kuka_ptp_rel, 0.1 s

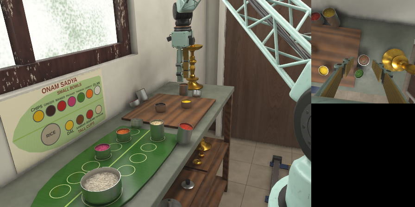R joints 53 57 56 0 68 -53, 638 -812 118, 0 2 -100, 0 -100 -2, 74. Torso joints 27. Base. Camera 147 457 456, 44 -83 -34, -89 -45 -5

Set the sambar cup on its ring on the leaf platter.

; hold
